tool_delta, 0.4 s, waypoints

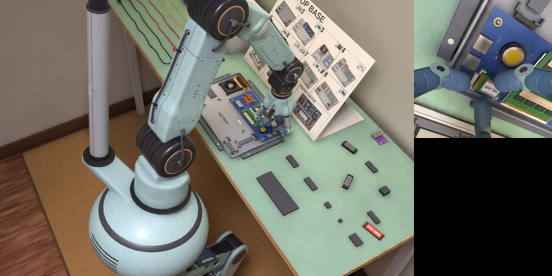R 210 1180 1003, 0 100 2, -49 -2 87, 26, tips 0 -22 133, 18 10 132, -18 10 132. Base. Camera 1199, 0 78 63, 100 0 0

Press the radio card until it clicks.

R499511498502500500499t500501500i500500500m500500500 B500500500
